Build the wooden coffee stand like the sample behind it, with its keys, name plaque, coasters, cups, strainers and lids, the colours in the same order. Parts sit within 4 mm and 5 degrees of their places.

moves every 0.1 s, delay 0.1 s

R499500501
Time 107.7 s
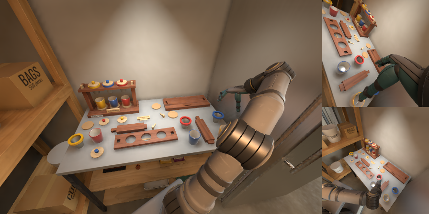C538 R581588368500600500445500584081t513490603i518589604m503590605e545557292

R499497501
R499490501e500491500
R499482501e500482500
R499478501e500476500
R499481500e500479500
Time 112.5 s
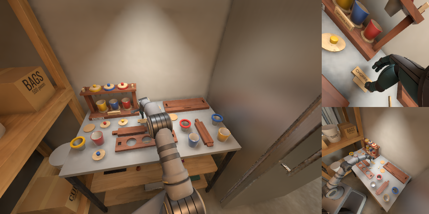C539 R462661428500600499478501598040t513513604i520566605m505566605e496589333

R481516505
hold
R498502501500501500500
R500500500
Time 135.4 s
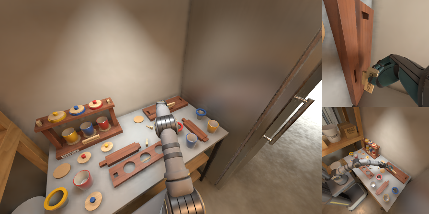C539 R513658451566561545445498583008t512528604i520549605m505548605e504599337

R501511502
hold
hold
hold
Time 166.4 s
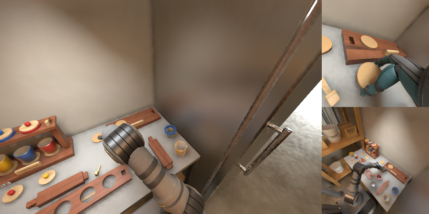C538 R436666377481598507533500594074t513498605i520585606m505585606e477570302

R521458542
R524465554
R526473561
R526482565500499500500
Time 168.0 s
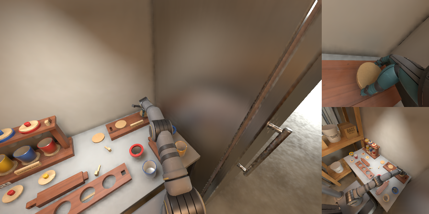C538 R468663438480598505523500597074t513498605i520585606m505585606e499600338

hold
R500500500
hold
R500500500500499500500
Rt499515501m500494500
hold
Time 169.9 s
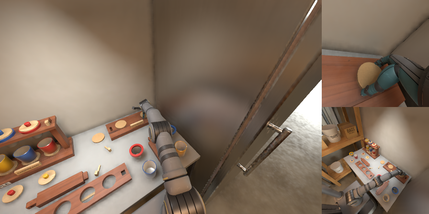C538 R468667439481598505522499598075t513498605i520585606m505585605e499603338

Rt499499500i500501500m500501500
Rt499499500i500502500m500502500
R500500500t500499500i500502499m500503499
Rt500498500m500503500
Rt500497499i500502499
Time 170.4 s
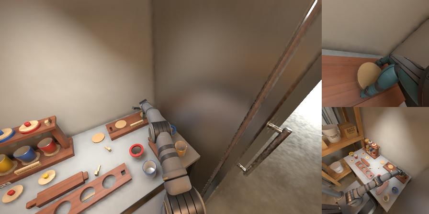C538 R468667439482598505522499598080t512495605i520586605m505588605e499603338

Rt500498500
Ri500504499
hold
hold
Ri500501499
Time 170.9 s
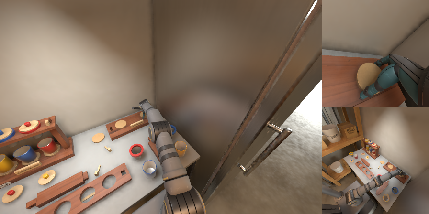C538 R468667439482598505522499598081t512493604i520588605m505590605e499603338

hold
hold
hold
hold
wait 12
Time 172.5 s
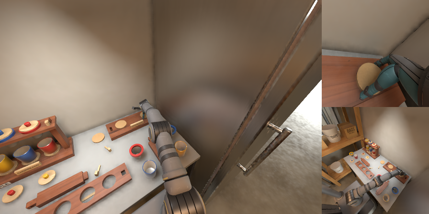C538 R468667439482598505522499598081t512493604i520585606m505590605e499603338

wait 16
R499494500
R498485499
R490475495500498499500
R476471487501494498500t501498500i500504499
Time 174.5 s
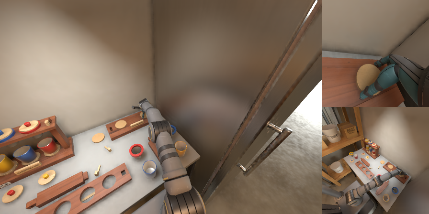C538 R467662438482598505521499598081t512493604i520585606m505590605e498601337

R460472479501489497500t501497499
R449477472501485497500i500504499
R442484468500482496500e487482488
R440490464500481496500
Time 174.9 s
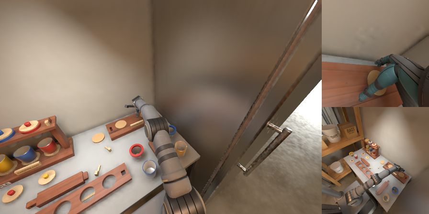C538 R453656431484599503507498600081t513490603i520588605m505590605e494593334

R439496462501480496500
R440500460501480496500
R440503459501479496500
R442506459500479496500
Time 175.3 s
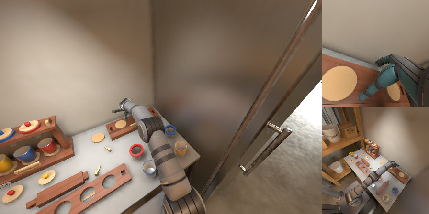C538 R433655418489599501485497599081t513490603i520589604m505590605e489589330

R442507458501479496500
R443509457501479496500
R444510457501478495500
R444511457501479495500
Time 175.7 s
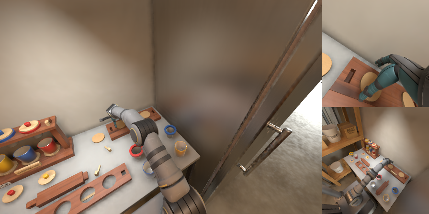C538 R415658404494600500461497592081t513490603i520589604m505590605e482590326

R445513458500479496500
R445514459500480496500
R453517465500482497500
R464520474501486497500
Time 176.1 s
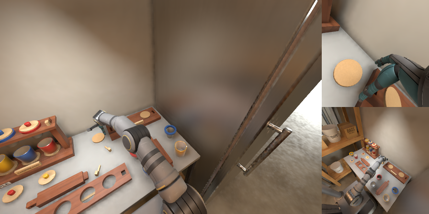C538 R397663391499600500441500581081t513490603i520589604m505590605e474598324

R479518484501490498500
R489512492
hold
hold
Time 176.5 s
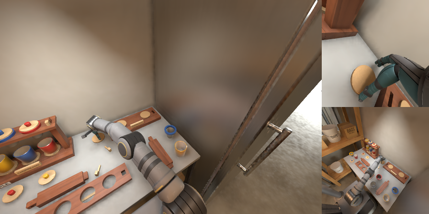C538 R391667387501600501434500576081t513490603i520589604m505590605e471604322

hold
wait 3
R502508500499500501500
R502515500
R503519500
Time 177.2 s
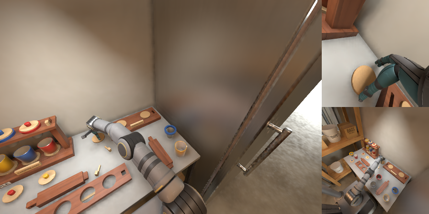C538 R391669387500600500434500575081t513490603i520589604m505590605e471605323

R502517500499500501500
R502512500
R501508500
R501503500
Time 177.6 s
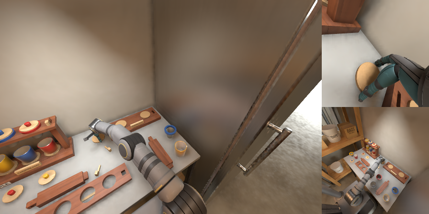C538 R392674387500600499434500575081t513490603i520589604m505590605e471607323

hold
hold
hold
Rt500504502i500498501m500497500
Rt500510501i500492501m500492500
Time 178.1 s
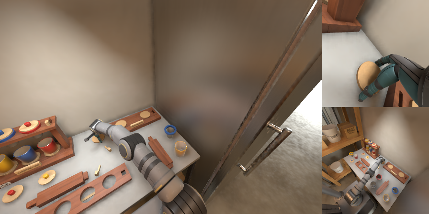C538 R392675387499600499434500575081t513490603i520588605m505590605e471607323

Rt500513501i500488501m500488500
Rt500506500i500491500m500488500
Rt500505502i499500500m500501501
Rt500512503i500499501m500499501
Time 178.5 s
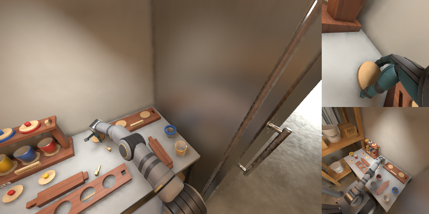C538 R392675387499600499434500575077t513494604i520583605m505583605e471607323

Rt501518503i500496502m500498501
Rt501516502m500495500
Ri499492502m500493500
Ri499491502
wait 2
R501491500
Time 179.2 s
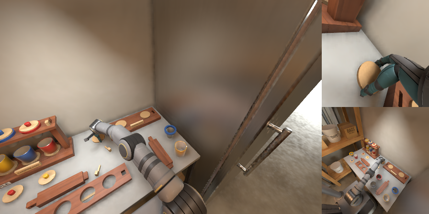C538 R392675387499600499434500575075t513497605i520585606m505585605e471607323

R503480501500501500500
R511466504500502500500
R521459508500504500500
R535461516499506499500e525461506
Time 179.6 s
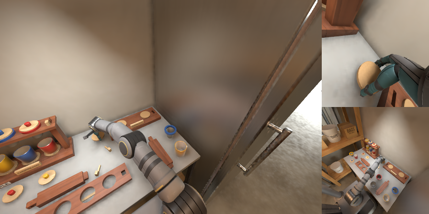C538 R394666388499600499436500577075t513497605i520585606m505585605e474599324

R546468522498508498500e529466509
R553477529497510498500
R555484534497511498500
R555489538497511498500
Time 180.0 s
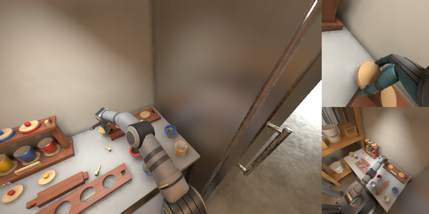C538 R410658396501600497444503583075t513497605i520585606m505585605e483590327

R554491540498512499500
R553492541500512500500
R553493542502513500500
R553495542503513501500
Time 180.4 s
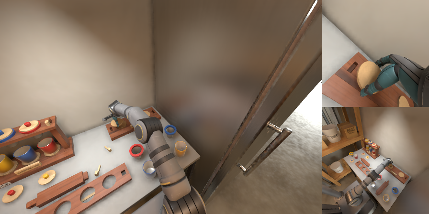C538 R427655409501600496456504589075t513497605i520585606m505585605e490589330

R552499541503512501500
R550507538503511501500
R544516532502510500500
R531524522
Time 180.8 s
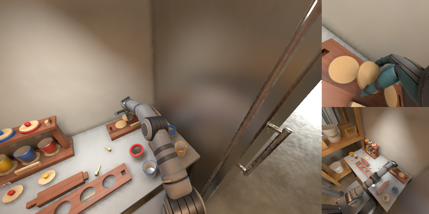C538 R443657421500600499467501595075t513497605i520585606m505585605e495591333

R519526513501504500500
R508520506
hold
hold
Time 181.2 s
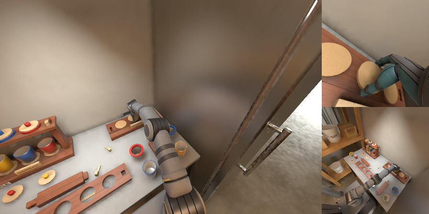C538 R448664425500600500471500596075t513497605i520585606m505585605e495595335

hold
hold
R500504500500500501500
R499508500
R499511501500500502500
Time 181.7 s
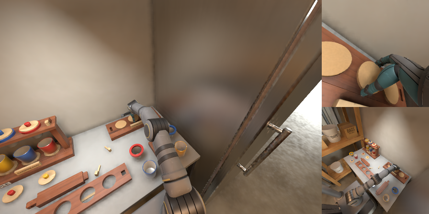C538 R447664425499600500471500596075t513497605i520585606m505585605e495596335

R499510501
R500508501
R500505500t499513502m501493501
hold
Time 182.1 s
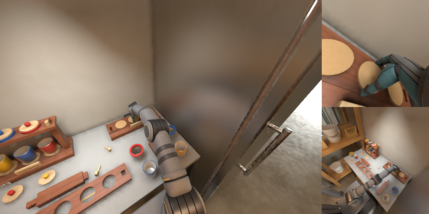C538 R447668425498600500471499596075t513497605i520585606m505585605e495597336

hold
hold
R500500500
hold
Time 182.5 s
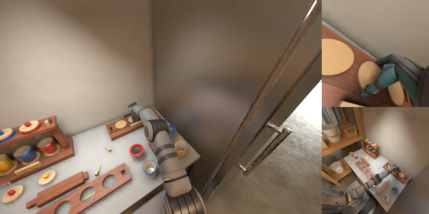C538 R447668425498600500471499596076t512496605i520584606m506584606e495597336

Rt501514501i499493501
hold
hold
hold
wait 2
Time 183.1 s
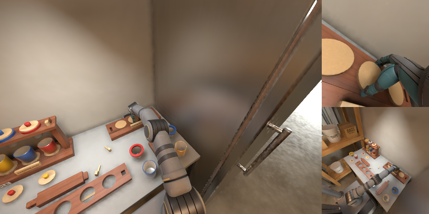C538 R447668425498600500471499596075t512497605i520584605m506584606e495597336

Rt502513502m500494500
Rt501506501i499497501m500497500
Rt499500500i500501500m500501500
Rt499499500
Rt499499500i500501500m500502500
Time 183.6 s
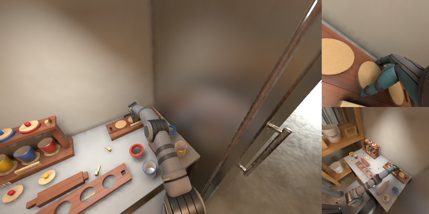C538 R447668425498600500471499596077t513495605i520586605m506585605e495597336

Rt500498500i500502500m500502501
Rt500498499i500503499m500503500
Rt500497499m500503500
Rt500499500
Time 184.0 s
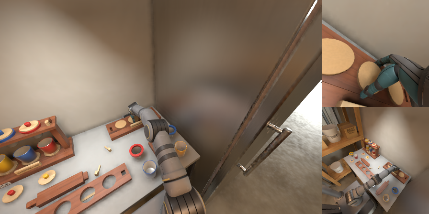C538 R447668425498600500471499596081t512492604i520587605m506587606e495597336

Rm500502500
R500499500
R501495500
R501489500500499500500t500501500i500499500
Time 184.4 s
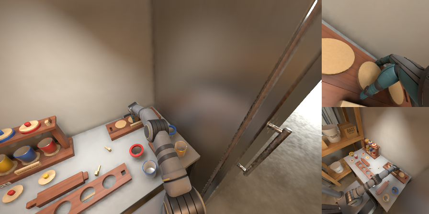C538 R447668425498600500471499596081t512492604i520587605m506589606e495597336

R502483498500496498500t501503500i500496500m500495499
R504480494499493495500i500497500
R508480490497489491500
R511481486496486489500t500503501i500504499m500500501
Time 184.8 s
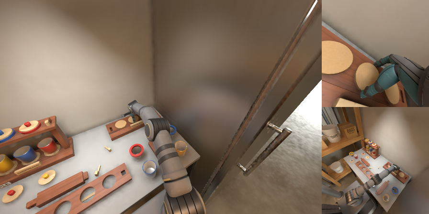C538 R448663424501600499466501594075t513495604i520581607m506585605e497593335

R516482482494484489500t500500501m500499500
R520483479493484489500
R523483477492483489500t500499500i500503499
R526484475491483489500
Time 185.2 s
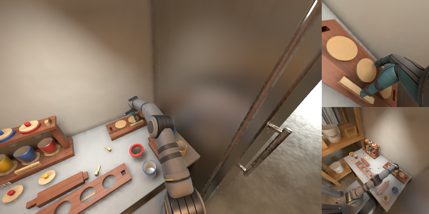C538 R453657418514599495452511587077t513495605i520585606m506584605e501587333

R528486473490482490500
R530487472489482491500
R531488471488482492500
R532488470488482493500
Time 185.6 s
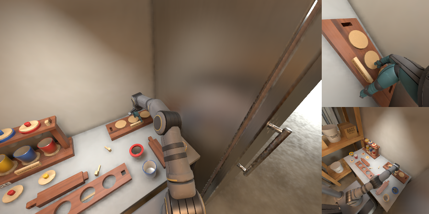C538 R463652409526596488437526573076t513495605i520584606m506584605e508581331

R533489470488481494500
R533491470488481495500
R532493470488480497500
R531494470488480498500
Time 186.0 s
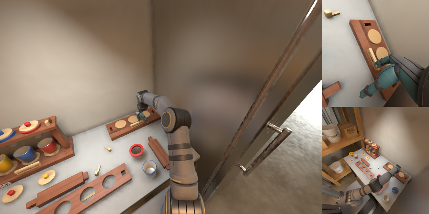C538 R473649399535592483426539554077t513495605i520584606m506584605e515576329

R531496470488480499500
R530498471488480500500e524496495
R528500472488480501500
R527501473488479502500
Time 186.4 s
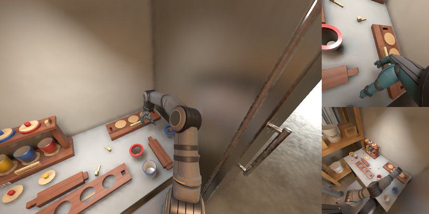C538 R483648389540589480416545531077t513495605i520584606m506584605e523574326

R525503473489480503500
R523505473489480505500
R520507473489480506500
R519508474488480507500
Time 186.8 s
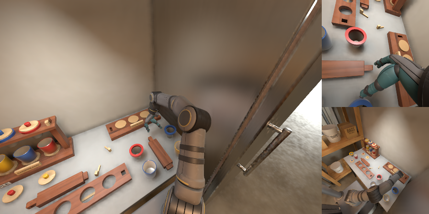C538 R491649380542588478410544505077t513495605i520584606m506584605e529573325

R516509475488481508500
R514511475488482509500
R512513476489483510500
R510514476489483511500
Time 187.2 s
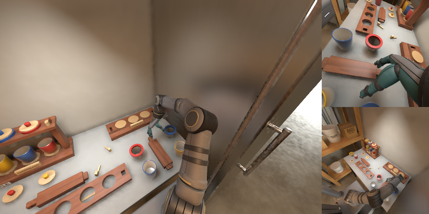C538 R496652372538589476408534480077t513495605i520584606m506584605e535576325

R507515476488484512500
R505516477488484512500
R503517478489485513500
R501517480489486513500
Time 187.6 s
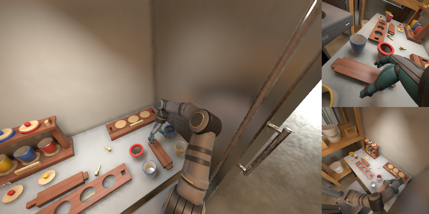C538 R498657364531590471410518460077t513495605i520584606m506584605e539581327

R499516483490489512500
R498515487492492509500
R498512492495495506500
hold
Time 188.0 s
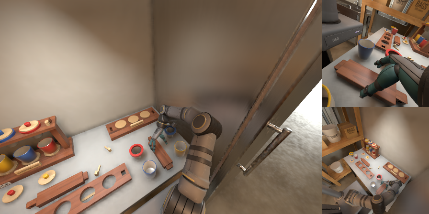C538 R498662358523591465415502448077t513495605i520584606m506584605e541586329

hold
hold
hold
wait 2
R499508500
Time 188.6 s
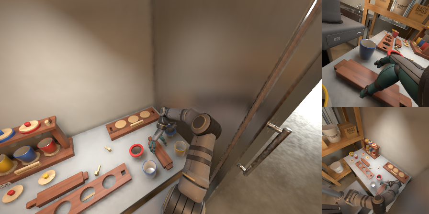C538 R498663358522591464415500447077t513495605i520584606m506584605e541587330

R499515500
R498520500
R498519500
R498516500
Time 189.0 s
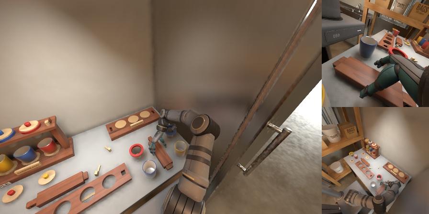C538 R497669358522591464415500447077t513495605i520584606m506584605e541590331

R499513500
R500509500e502508503
R500506500
hold
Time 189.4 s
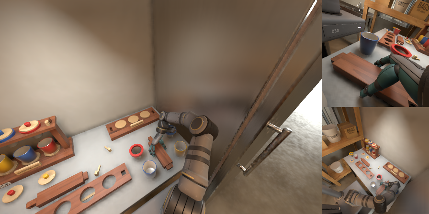C538 R497672357522591464415500447077t513495605i520584606m506584605e541592332

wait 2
Rt500502499i500501499m500496500
Rt500504499i500498499m500494500
Ri500499499
Rt500505500m500494500
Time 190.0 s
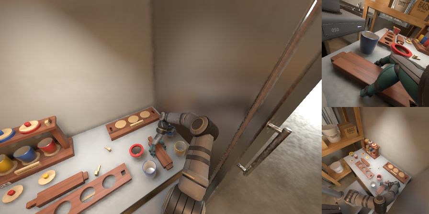C538 R497673358522591464415500447070t513498604i519581607m506580605e541593332

Rt500507500i501502498m500495500
Ri501507498m500495500
Rt500506500m500495500
Rt500501500m500498500
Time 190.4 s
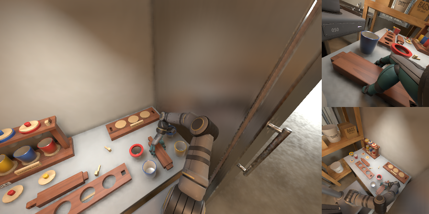C538 R497673358522591464415500447063t513504604i520584606m506575605e541593332

Rt500513500i499493501m500494500
Rt501526497i499485502m500488498
Rt502537493i499480502m499483497
Rt502533493m499482496
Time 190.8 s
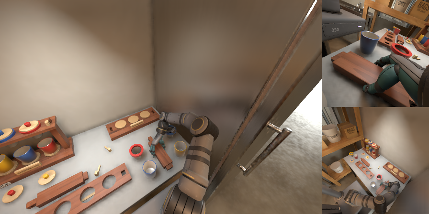C538 R497673358522591464415500447056t513508604i519577607m506575605e541593332

Rt502533492i499487500m499478496
hold
hold
hold
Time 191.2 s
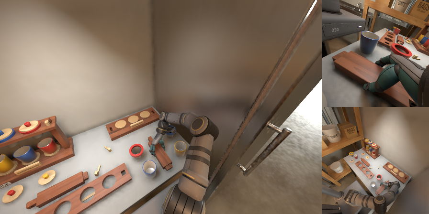C538 R497673358522591464415500447054t513509605i519576607m505575605e541593332

hold
R499490501501501499500
R499481502504502499500
R498470507509506498500
R496465513514510497500
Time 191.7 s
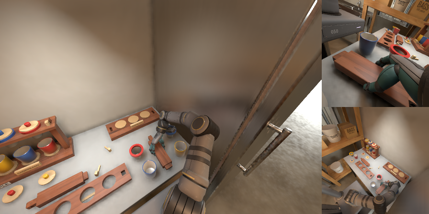C538 R497668358523592467414503449054t513509605i519576607m505575605e542589330

R495464521518513495500
R493466526520513495500
R493469529520513494500
R493472530520513494500t501533491m500478495
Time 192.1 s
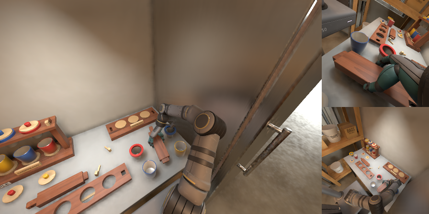C538 R495658366524596483408517464054t514509605i519576607m505575605e541578324

R493475531520514494500
R493477532521514494500
R493478533521514494500
R493479534521514494500
